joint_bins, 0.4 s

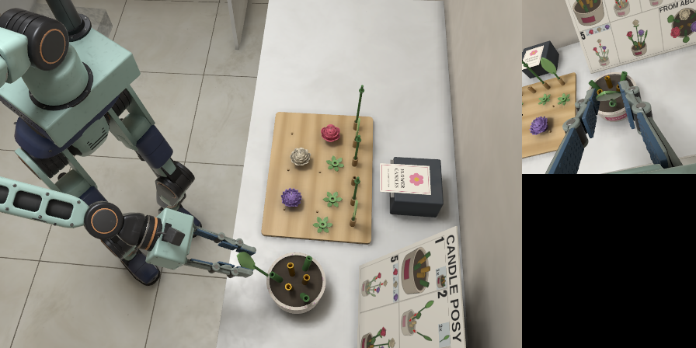R joints 76 69 65 117 32 -2 68, 616 -62 185, 73 44 -53, 52 -86 0, 32. Torso joints 420. Camera 916 -268 1162, -35 34 -87, 78 62 -7

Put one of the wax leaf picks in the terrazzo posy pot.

125 138 129 129 125 117 126 55 128
